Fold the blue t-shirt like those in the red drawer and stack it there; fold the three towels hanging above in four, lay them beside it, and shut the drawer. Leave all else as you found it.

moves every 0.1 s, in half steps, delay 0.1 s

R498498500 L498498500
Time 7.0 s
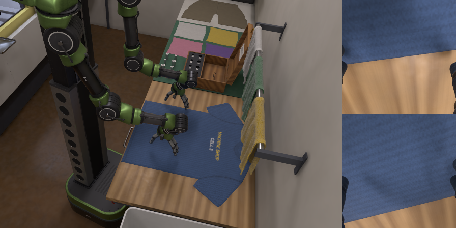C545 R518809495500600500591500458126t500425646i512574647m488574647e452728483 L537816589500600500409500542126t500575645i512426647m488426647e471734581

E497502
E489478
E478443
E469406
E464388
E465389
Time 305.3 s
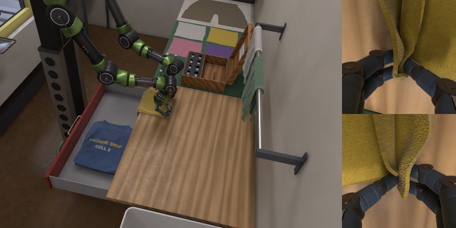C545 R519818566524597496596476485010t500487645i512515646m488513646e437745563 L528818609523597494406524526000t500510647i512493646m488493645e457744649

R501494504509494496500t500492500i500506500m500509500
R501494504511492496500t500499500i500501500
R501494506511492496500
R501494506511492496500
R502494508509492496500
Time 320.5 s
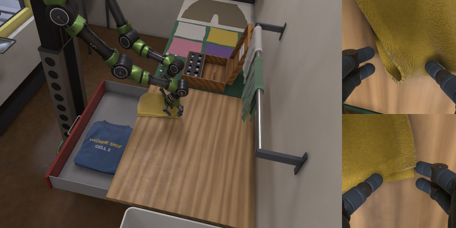C545 R534817566522597511598479493040t500471645i512528647m488528646e457731561 L529818609523597494406524526063t500542644i512462646m488462647e457743648

R498496500 L498498500t500500501
R500486498500502498500 L501486504499500496500t500499501
R503474495499504496500 L503474505498500492500
R501464496500506490500 L502460508495500487500t500498500
R497460497499506486500 L495452507493500479500t500498500
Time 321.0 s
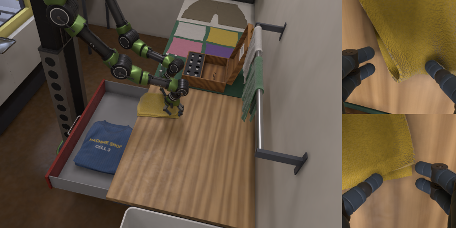C545 R534816566522597510597479493040t500471645i512528647m488528646e456732561 L529817609524597494407525526063t500542645i512462646m488462647e456744649

R483460497496508482500 L477452509492500471500t500498500
R471466498496506480500 L457456511490500463500t500498500
R456472497494506481500 L434462518489500459500
R448478497494506481500 L421470521489500459500
R445486499494506483500 L412478521489500459500
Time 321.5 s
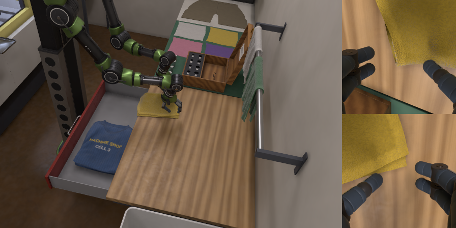C545 R531808565534594507594467488040t500471645i512528647m488528646e442742561 L524807611544589488414545523060t500539645i512462646m488462647e440752657

R445490501494506483500 L410488519489500459500
R447496503492504483500 L406494520489500459500
R450498504491504486500 L404500520489500459500
R450500506491504488500 L400502519489500459500
R453500508492504490500 L399504517490500461500
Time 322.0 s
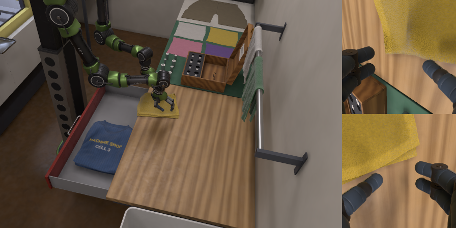C545 R521806565545589501588455487040t500471645i512528647m488528646e424750562 L506804615568572482431570519060t500539645i512462646m488462647e412755674

R455500508492504490500 L399506517488500464500
R455500508492504490500 L399506517488500464500
R455500508492504490500 L399510515489502466500
R457502509494504491500 L401514513491502465500
R459506509496502493500 L402522511491502469500
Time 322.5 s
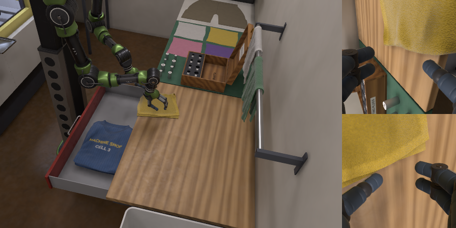C545 R512806566551586495585448487040t500471645i512528647m488528646e411754563 L488805618583552479450586513060t500539645i512462646m488462647e397749697

R462512512499502494500 L406532508492500471500
R464520512499502494500 L413544506492500471500
R465526509 L426556506492500471500
R471530508 L446568505492502471500
R478532505 L466572503490504473500
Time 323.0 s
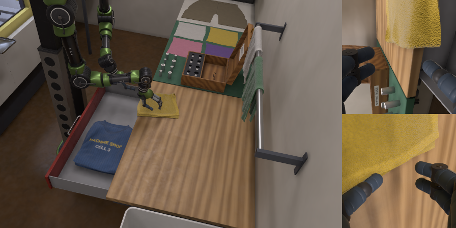C545 R504809568556583491582444487040t500471645i512528647m488528646e401755563 L469811620592531476471595509060t500539645i512462646m488462647e413746711

R486530503 L482566502492504479500
R490524500 L490554502495502485500
R494514501 L494534499
L496516501499500496500
hold
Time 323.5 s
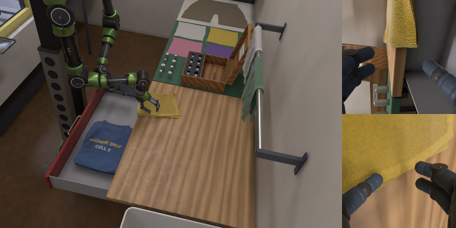C545 R501815569556582491581443487040t500471645i512528647m488528646e398755563 L463824621595514473487599504060t500539645i512462646m488462647e422749704

L498500500
hold
hold
R498502498
R498506498
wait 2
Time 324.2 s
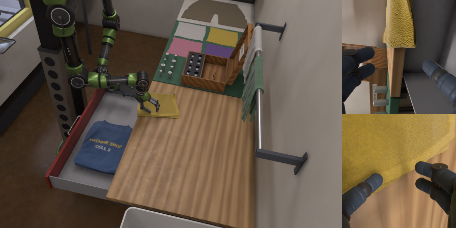C545 R501816569556582491581443487040t500471645i512528647m488528646e398755563 L463825621595513473488599503060t500539645i512462646m488462647e422749703

Rt500500501
R498500500
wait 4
R498500500
R495500503
R489500504t500499500
R485500507
R480500510
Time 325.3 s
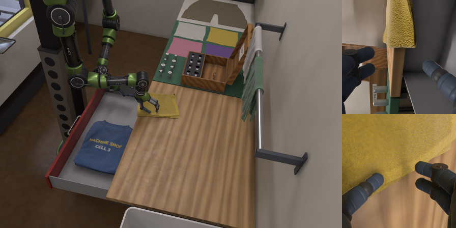C545 R500816570556582491581443487039t500472646i512528647m488528646e398755563 L463825621595513473488599503060t500539645i512462646m488462647e422749703

R478500511
R476500513t500498500
R478500513
R478500513
R476500511t500498500
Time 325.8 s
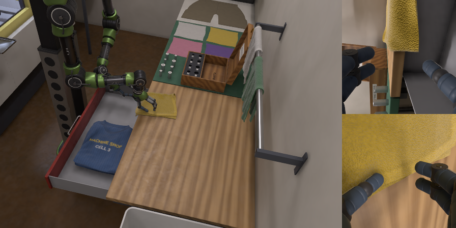C545 R496816572556582491581443487039t500472645i512528647m488528646e394755562 L463825621595513473488599503060t500539645i512462646m488462647e422749703

R476500511
R478500511
R480500510
R482500510t500498500
R485500507
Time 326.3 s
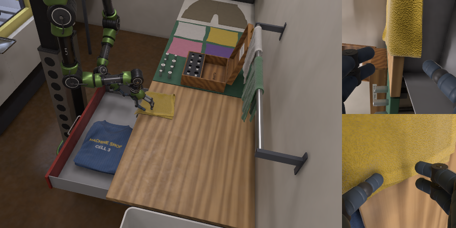C545 R492816574556582491581443487039t500471645i512528647m488528646e390755562 L463825621595513473488599503060t500539645i512462646m488462647e422749703

R487500507t500497501
hold
hold
hold
hold
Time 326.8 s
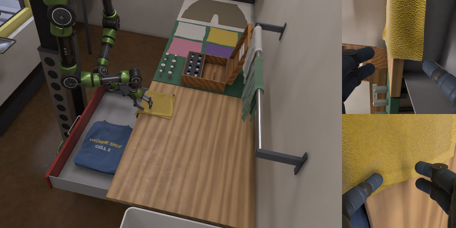C545 R490816576556582491581443487040t500471645i512528647m488528646e389755561 L463825621595513473488599503060t500539645i512462646m488462647e422749703

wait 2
R494488501499500494500t500492500i500505500m500505500
R490474502498498488500t500482500i500513500m500513500
R482470502498496480500t500474499i500518500m500518500
R472470504497496474500t500476498i500514500m500514500
R454478504497494468500t500483498
R438482505496494464500t500492499
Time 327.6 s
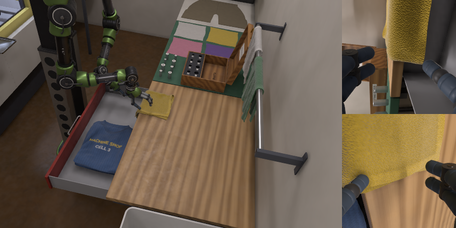C545 R488813576562578491577438489071t500453646i512541647m488541647e382755559 L463825621595513473488599503060t500539645i512462646m488462647e422749703

R424488506496494460500t500506501
R415492506496494460500t500510501
R415498506498494460500t500510501
R417504505498494460500
R420516507498494460500
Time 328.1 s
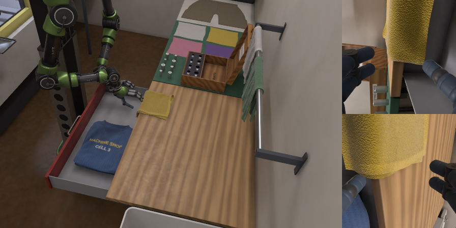C545 R473810577582557491557418494079t500450645i512546647m488546647e360748548 L463825621595513473488599503060t500539645i512462646m488462647e422749703

R422528508496494460500
R430538509498494460500
R442546508498494460500
R458552507500494461500
R471556506501494465500
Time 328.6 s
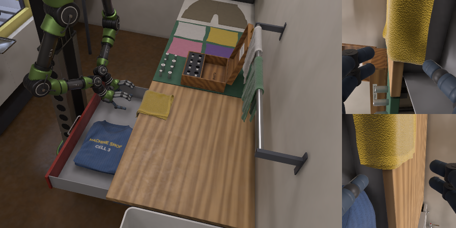C545 R458815579595531493531405499077t500452645i512546647m488546647e361741524 L463825620595513473488599503060t500539645i512462646m488462647e422749703

R483552506502496471500
R489544504501498477500
R494528501501498485500
R496514501
R498506500500500498500
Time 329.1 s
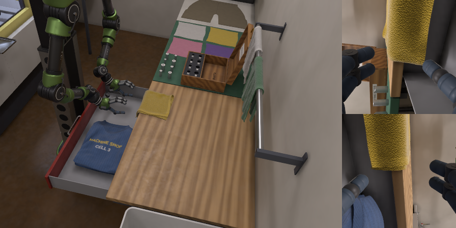C545 R455824580599511496511401499077t500452645i512546647m488546647e378744521 L463825620595513473488599503060t500539645i512462646m488462647e422749703

hold
R500500500
hold
hold
R502504502t500492500i500509500m500509500 L502506502500500498500t500509500i500492500m500491500
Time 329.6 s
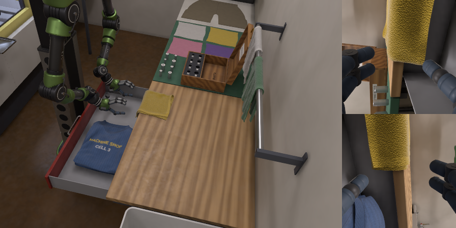C545 R454825580599510496510401499077t500452645i512546647m488546647e379745521 L463825620595513473488599503060t500539645i512462646m488462647e422749703

R505510503500500498500t500491500i500510500m500510500 L507512505499500496500t500517500i500483500m500483500
R511518506499500496500 L511520506499500494500t500516500m500483500
R516524507499500494500 L516524509499500494500i500489500
R520528508499500494500t500499500 L521528510498500492500
R524528507501500494500 L526530509496500491500t500502500
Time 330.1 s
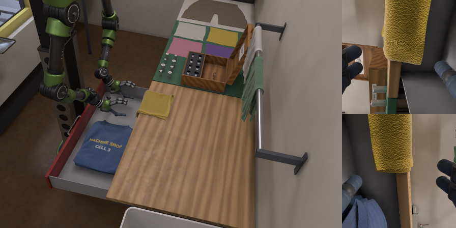C545 R456828580600508496508400500094t500444645i512555647m488555647e378746525 L465828621596510473491600503092t500555646i512446647m488446647e421750702

R530524506501500494500 L532526506496502491500
R538518504499500494500 L535520503498502492500
R541512501499500496500 L539512500
R543508499 L543508499500500498500
R542504497 L544504497
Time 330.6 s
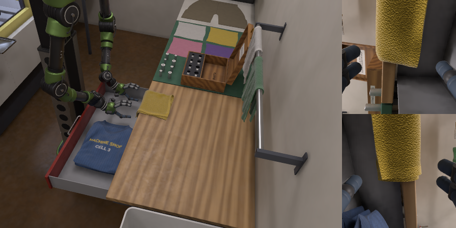C545 R464832581600504496504400500095t500443645i512555647m488555647e375749535 L472832622596504472497600501095t500557646i512445647m488445647e416751698

R544502497 L544502495
R544500495 L543500493
R544500495 L542500493
R540500496 L540500494
R538502494 L536500494
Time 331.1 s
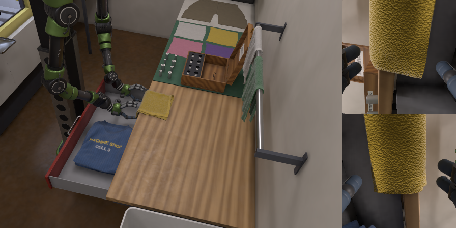C545 R473833580600504496503400500095t500443645i512555647m488555647e372751543 L482833621596503472497600501095t500557646i512445647m488445647e409752694

R532500495 L532500495
R525500495 L524500497
L516500497
hold
hold
